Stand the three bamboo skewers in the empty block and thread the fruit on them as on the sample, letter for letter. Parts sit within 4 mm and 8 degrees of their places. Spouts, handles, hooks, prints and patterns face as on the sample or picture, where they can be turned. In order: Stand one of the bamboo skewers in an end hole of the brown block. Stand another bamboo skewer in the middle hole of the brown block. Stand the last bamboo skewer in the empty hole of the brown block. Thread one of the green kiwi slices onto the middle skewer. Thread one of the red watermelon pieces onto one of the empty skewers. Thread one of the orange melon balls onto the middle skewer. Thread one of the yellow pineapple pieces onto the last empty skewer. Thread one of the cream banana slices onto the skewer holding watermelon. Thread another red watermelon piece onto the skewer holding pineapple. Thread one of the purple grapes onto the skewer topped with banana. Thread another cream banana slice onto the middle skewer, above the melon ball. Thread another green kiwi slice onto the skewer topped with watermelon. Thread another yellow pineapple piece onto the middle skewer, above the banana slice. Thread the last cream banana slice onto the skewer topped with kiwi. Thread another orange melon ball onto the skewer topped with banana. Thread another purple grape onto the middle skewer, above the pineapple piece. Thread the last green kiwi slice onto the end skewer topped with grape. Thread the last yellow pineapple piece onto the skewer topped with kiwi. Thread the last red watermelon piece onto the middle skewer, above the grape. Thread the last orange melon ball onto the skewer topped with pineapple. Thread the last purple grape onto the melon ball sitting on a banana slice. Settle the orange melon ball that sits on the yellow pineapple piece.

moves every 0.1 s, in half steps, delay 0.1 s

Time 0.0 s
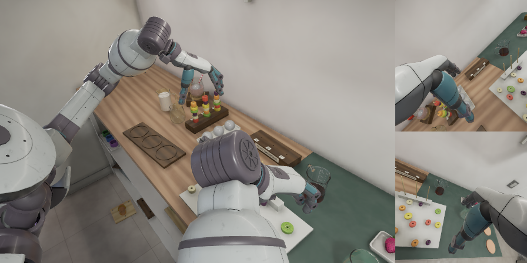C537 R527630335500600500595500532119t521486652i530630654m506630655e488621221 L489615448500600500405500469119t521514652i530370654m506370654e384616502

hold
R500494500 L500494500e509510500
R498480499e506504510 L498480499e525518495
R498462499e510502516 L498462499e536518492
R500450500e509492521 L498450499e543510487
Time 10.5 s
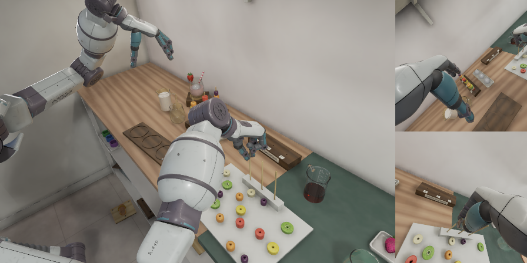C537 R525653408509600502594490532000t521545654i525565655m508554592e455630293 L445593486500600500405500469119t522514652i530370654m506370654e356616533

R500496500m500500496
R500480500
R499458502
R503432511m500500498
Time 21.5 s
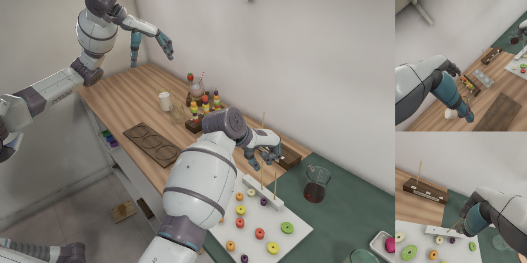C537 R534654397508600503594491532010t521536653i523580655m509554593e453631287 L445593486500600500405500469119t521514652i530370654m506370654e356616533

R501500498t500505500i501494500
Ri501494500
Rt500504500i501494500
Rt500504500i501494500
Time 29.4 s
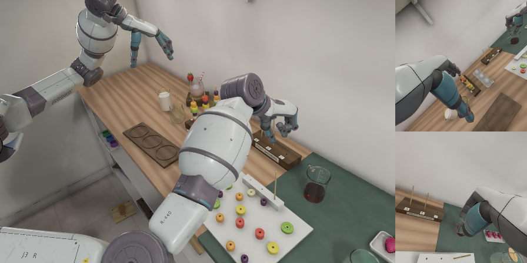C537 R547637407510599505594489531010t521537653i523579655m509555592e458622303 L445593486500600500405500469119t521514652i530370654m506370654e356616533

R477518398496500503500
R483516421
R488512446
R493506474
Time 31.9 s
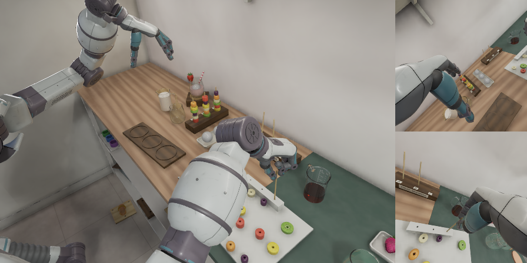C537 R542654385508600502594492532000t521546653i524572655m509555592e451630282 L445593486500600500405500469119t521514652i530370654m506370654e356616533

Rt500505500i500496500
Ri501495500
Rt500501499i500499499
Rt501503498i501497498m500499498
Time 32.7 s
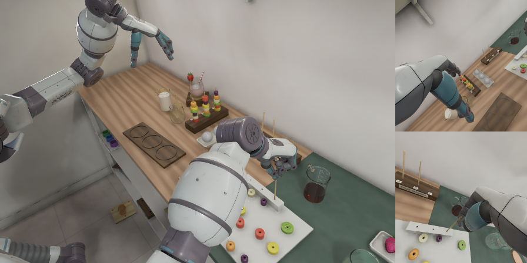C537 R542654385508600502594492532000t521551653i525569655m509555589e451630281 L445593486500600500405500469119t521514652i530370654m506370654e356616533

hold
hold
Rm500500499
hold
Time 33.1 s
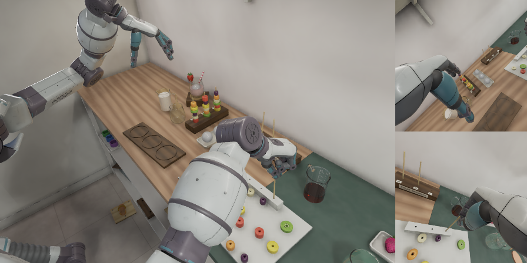C537 R542654385508600502594492532000t521553653i525566654m509555586e451630282 L445593486500600500405500469119t521514652i530370654m506370654e356616533

hold
R501484494t501500500i500499500
R504468488t500494500i499505500m500500503
R506456485t500487501i498511501m500500506
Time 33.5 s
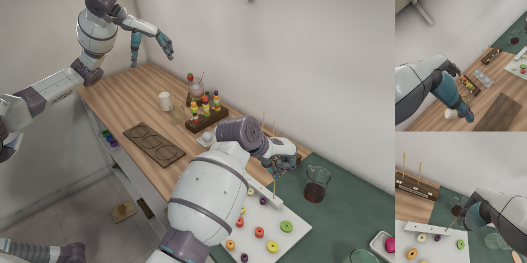C537 R542651384508600502594492532000t521551653i525567655m509555586e451629281 L445593486500600500405500469119t522514652i530370654m506370654e356616533

R506454485t500485500i498512500m500500507
R506456485
R507464488
R504480493t500498500
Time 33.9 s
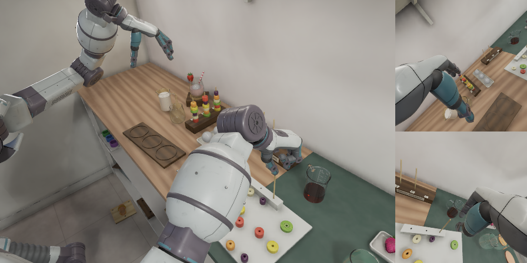C537 R543643381508600502594492532008t521538653i523578655m509555593e452625281 L445593486500600500405500469119t521514652i530370654m506370654e356616533

hold
hold
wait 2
R496508512
R492518523
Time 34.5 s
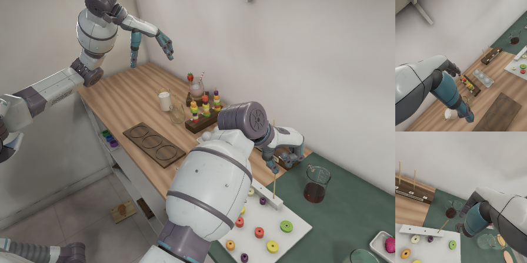C537 R543641381508600502594492532010t521536653i523579655m509555593e452624281 L445593486500600500405500469119t521514652i530370654m506370654e356616533

R490528531503500499500
R491532529
R494536520
R498536508
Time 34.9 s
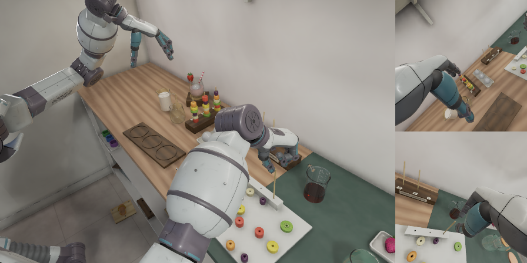C537 R542646386509600503594491532010t521536653i523579655m509555593e452627283 L445593486500600500405500469119t521514652i530370654m506370654e356616533

R500534500
R500528500
R500518500
hold
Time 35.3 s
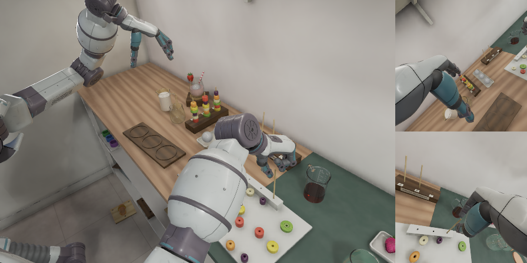C537 R541653387509600503594491532010t521536653i523579655m509555593e452630283 L445593486500600500405500469119t522514652i530370654m506370654e356616533

hold
hold
Rt500503500i500498500
Rt500505500i500496500
hold
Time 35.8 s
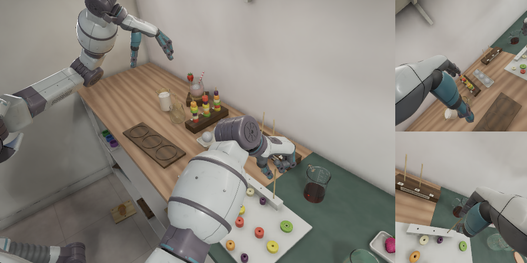C537 R541654387509600503594491532008t521538653i523578655m509555593e452630282 L445593486500600500405500469119t521514652i530370654m506370654e356616533

Rt500504500i500496500
Rt500504500i500496500
Ri501496500
Rt500504500i501496500
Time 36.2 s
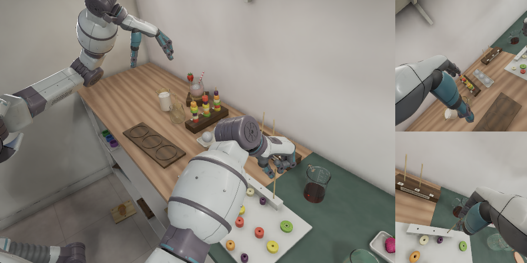C537 R541654387509600503594491532001t522543653i524573655m509555593e452630282 L445593486500600500405500469119t522514652i530370654m506370654e356616533

Rt500504500i501496500
Rt500504500i500496500
Rt500504500i500496500
Rt500500499i500499500
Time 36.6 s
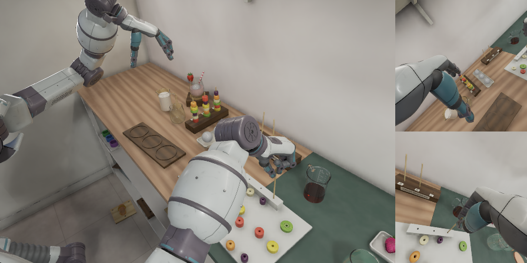C537 R541654387509600503594491532000t522547653i525569655m509555593e452630282 L445593486500600500405500469119t522514652i530370654m506370654e356616533

Rt500502499i500497499m500500498
Rm500499496
Rt500504499i500496499
Rm500500496
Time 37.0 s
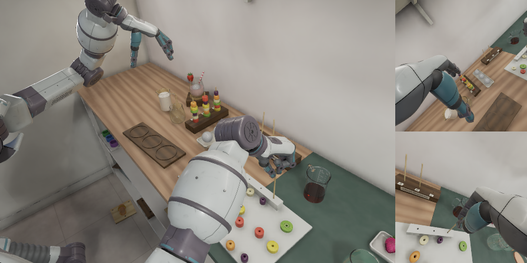C537 R541654387509600503594491532000t521547653i525568655m509554590e452630282 L445593486500600500405500469119t521514652i530370654m506370654e356616533

Rm500500497
Rm500501497
Rm500500498
hold
hold
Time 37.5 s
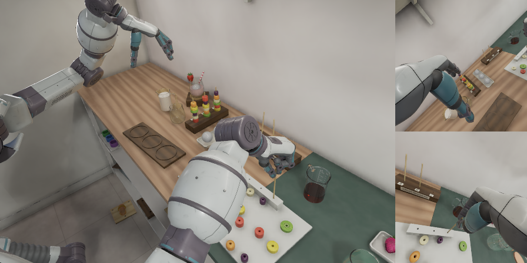C537 R541654387509600503594491532000t521547653i525568655m509554586e452630282 L445593486500600500405500469119t521514652i530370654m506370654e356616533

R500478500
R501454503
R506426514
R513420532
R530442563
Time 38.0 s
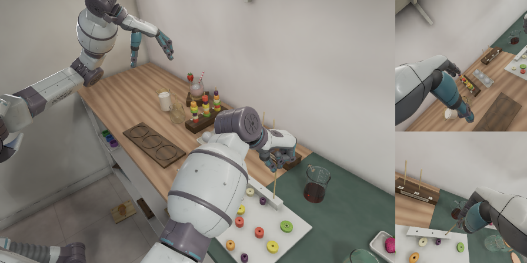C537 R542646388509600503594491532000t521547653i525568655m509554586e453626284 L445593485500600500405500469119t522514652i530370654m506370654e356616533

R544480589
R552506604
R552510604
R550508603
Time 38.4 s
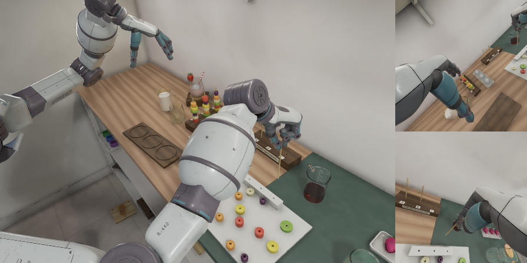C537 R550639404508600503594492532000t521547653i525568655m509554586e458621303 L445593486500600500405500469119t522514652i530370654m506370654e356616533

R550508603
R551508601
R548510598
R539508577
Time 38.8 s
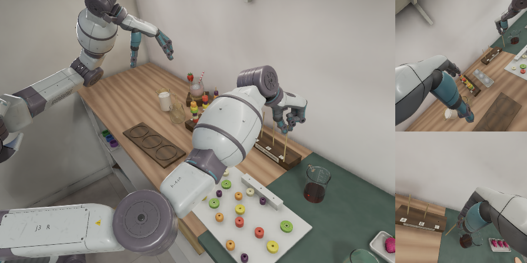C537 R561640427507600503594492532000t521547653i525568655m509554586e460615335 L445592486500600500405500469119t522514652i530370654m506370654e356616533

R525506551
R513502523
hold
hold
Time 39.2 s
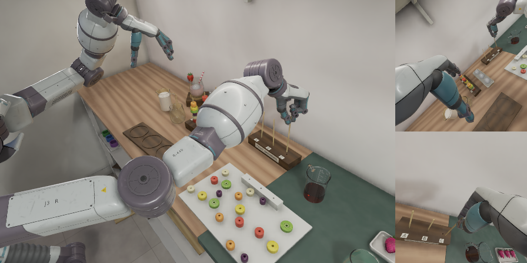C537 R565642437508600502594492532000t521547653i525568655m509554586e458612345 L445593486500600500405500469119t521514652i530370654m506370654e356616533

hold
hold
hold
R501502503
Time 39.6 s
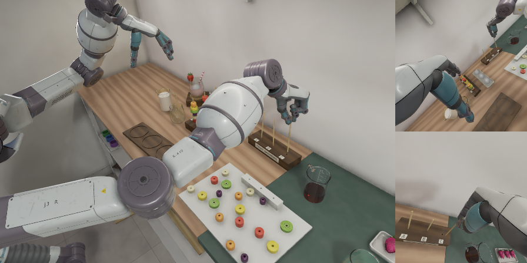C537 R566641436509600503594491532000t521547653i525568655m509554586e458613344 L445593486500600500405500469119t521514652i530370654m506370654e356616533

hold
hold
hold
R500502500
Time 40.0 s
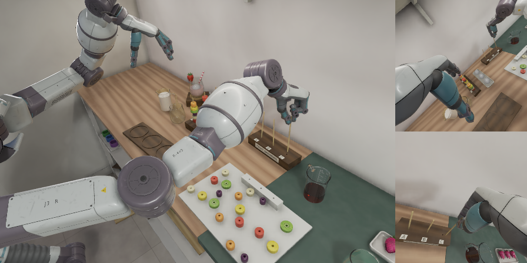C537 R566642437509600503594491532000t521547653i525568655m509554586e458613345 L445593486500600500405500469119t521514652i530370654m506370654e356616533

R501504498504500500500
R501508498507500499500e502520488
R500512496509500500500
R500514496507500499500
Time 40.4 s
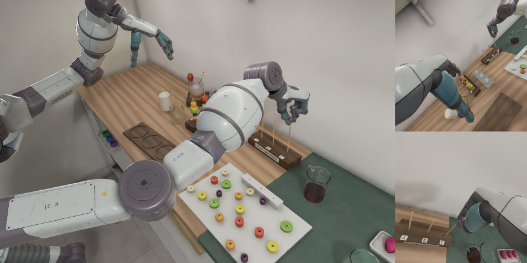C537 R566643437509599506594490531000t521547653i525568655m509554586e459614343 L445593486500600500405500469119t522514652i530370654m506370654e356616533

R502510496505500498500
R501510498
R500512500
R499508502502500501500t502504500
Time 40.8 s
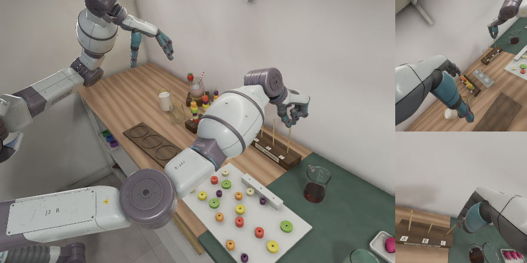C537 R566645436509599509594488531000t521547653i525568655m509554586e459618340 L445593486500600500405500469119t521514652i530370654m506370654e356616533

hold
hold
hold
hold
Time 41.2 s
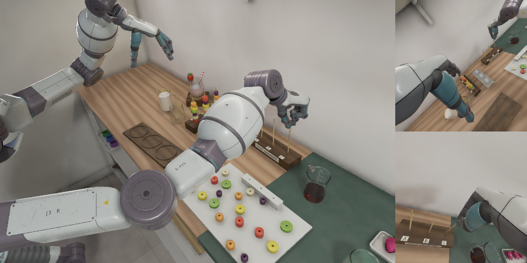C537 R566646436509599510594488531000t522547654i525568655m509554586e459618340 L445593486500600500405500469119t521514652i530370654m506370654e356616533

hold
hold
R501500498
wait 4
R500498500497500501500t500503499i501496499
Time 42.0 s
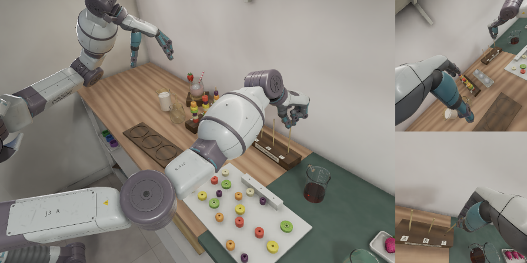C537 R566646436509599510594488531000t522547654i525568655m509554586e459618340 L445593486500600500405500469119t521514652i530370654m506370654e356616533

R499498502495498504500
R499498502495498504500
R500500500497500505500
R500502500
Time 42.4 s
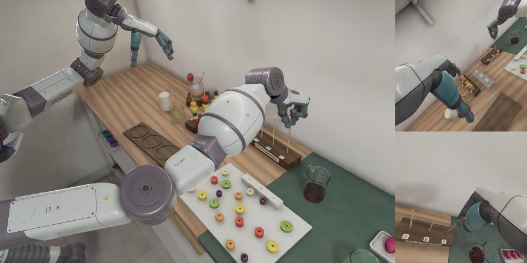C537 R566646436507600507594491532000t522547654i525568655m509554586e459617342 L445593486500600500405500469119t521514652i530370654m506370654e356616533

hold
R500502500498500499500
hold
hold
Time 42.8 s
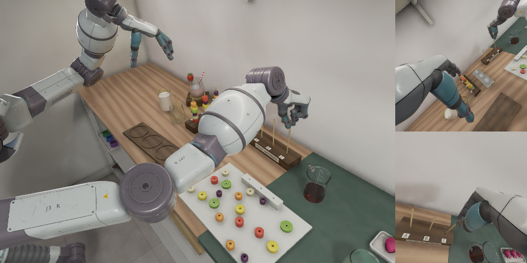C537 R566646436506600506595492532000t522547654i525568655m509554586e458616343 L445593486500600500405500469119t522514652i530370654m506370654e356616533

R499500502
R499502502
R501504503
R501506503
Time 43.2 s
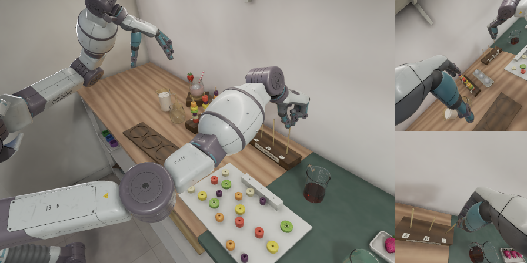C537 R566646436506600506594492532000t522547654i525568655m509554586e458616343 L445593486500600500405500469119t521514652i530370654m506370654e356616533

R499508502
R498510499
hold
hold
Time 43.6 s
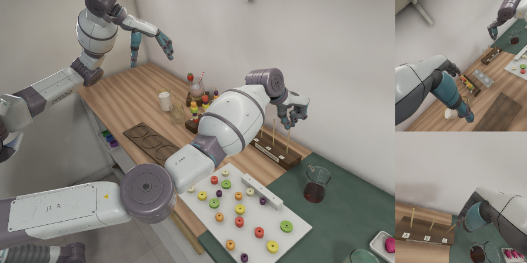C537 R565648437506600506594492532000t522547654i525568655m509554586e458617343 L445593486500600500405500469119t521514652i530370654m506370654e356616533

hold
hold
R500512500
R500522500
R502530501
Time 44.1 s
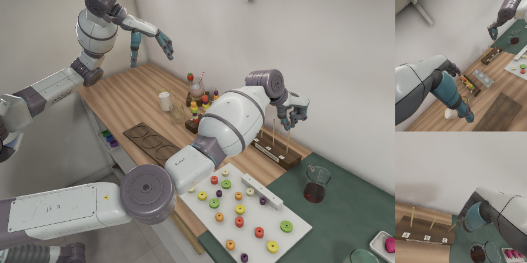C537 R565650436506600506595492532000t522547654i525568655m509554586e458618343 L444593486500600500405500469119t521514652i530370654m506370654e356616533

R502524501
R500514500
R500504500
hold
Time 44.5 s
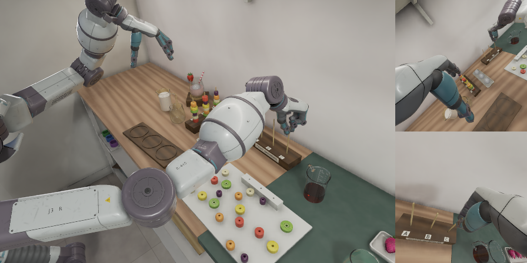C537 R566653437506600506595492532000t522547654i525568655m509554586e458620343 L445593486500600500405500469119t521514652i530370654m506370654e356616533

hold
Rt501503499i500498499
R500498500t500501500i500499500
Rt500499500i500501500
hold
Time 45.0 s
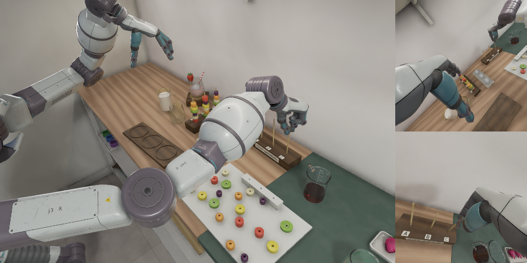C537 R566653437506600506594492532000t521546654i525569656m509554586e458620343 L445593486500600500405500469119t522514652i530370654m506370654e356616533

Rt500499500i500501500
Rt500499500i500501500
Rt500497500i500503500
R500502500t500494500i499507500m500500502
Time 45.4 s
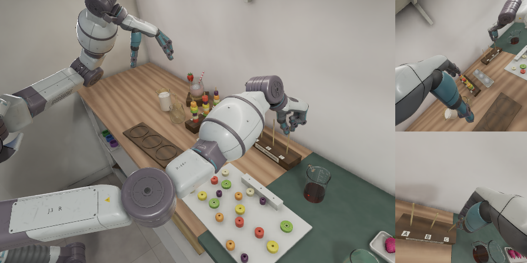C537 R566653437506600506594492532000t521545654i525570655m509554586e458620343 L445593486500600500405500469119t521514652i530370654m506370654e356616533

Rt500492500i499509500m500500505
Rt500494500m500500506
Rm500499504
Rm500500503
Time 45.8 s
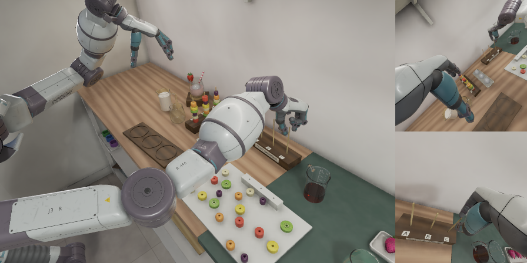C537 R566653437506600506594492532008t521538654i524578655m509554591e458620343 L445593486500600500405500469119t521514652i530370654m506370654e356616533

Ri499500500
Rt500495501i499507501
Rt500479502i498524502
Rt500463501i498536500
Rt500458498i499538497
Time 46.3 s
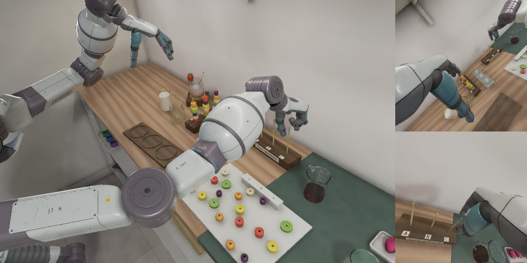C537 R566653437506600506594492532027t521526655i522593657m509554593e458620343 L445593486500600500405500469119t521514652i530370654m506370654e356616533

Rt501470497i500529495
Rt500482497
Rt500492498
Ri500502500
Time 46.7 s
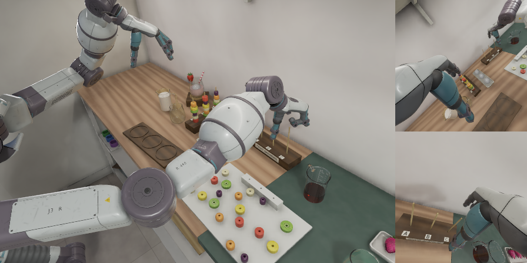C537 R566653437506600506594492532082t521489653i522628653m509554593e458620343 L445593486500600500405500469119t522514652i530370654m506370654e356616533

hold
hold
R499498481502506501500t500501500i500491502
R498496461504510502500t500505501i500488502
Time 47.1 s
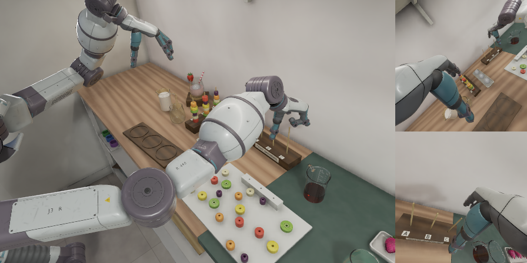C537 R566653436506600506595492532085t521487652i522629653m509554593e458620343 L445593486500600500405500469119t522514652i530370654m506370654e356616533

R497494433506516501500t500508501
R494492418506520501500t500510501i500493500
R493492406506524501500t500511501i500492500e504520412
R492490403507524504500t500511500i500490500e498520413
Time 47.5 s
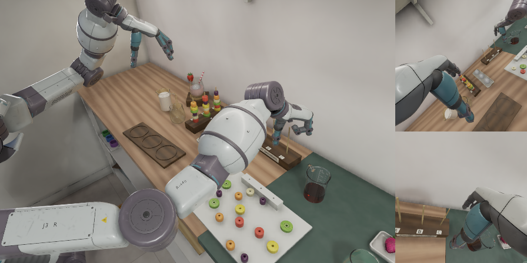C537 R565652423507599509598492519068t521496653i522616655m509554593e460622330 L445593486500600500405500469119t521514652i530370654m506370654e356616533

R492490403507524504500t500511500i500490499
R493490401507524504500t500510500i500489494
R490492402508526502500t500509497i501489488
R487498400508528502500t501510491i502490484
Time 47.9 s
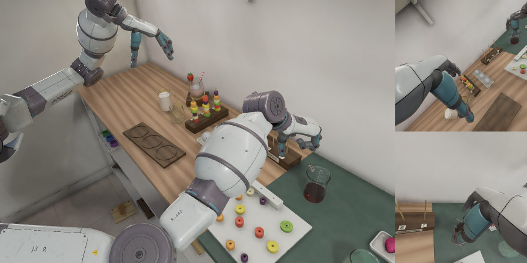C537 R563650403508599514600492502048t521509653i522601651m509554593e459626312 L445593486500600500405500469119t521514652i530370654m506370654e356616533

R483508403507528504500t502510485i503491486
R479516407507528504500t502509483i501497492
R473528414507528504500t501504490i501497497
R468542420508528502500t500505494
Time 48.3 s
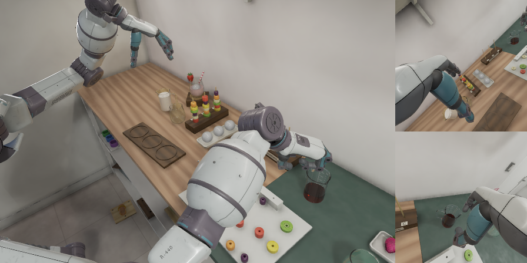C537 R559651384510598518598493481030t524522637i525591635m509554593e456629295 L445593486500600500405500469119t521514652i530370654m506370654e356616533

R463554429508528502500t500501501
R459564436507528504500t500501501i500498499m500500497e470542441
R456568445507526504500t501500499i500499500m499500500
R455572452507526504500t500499500m500500501
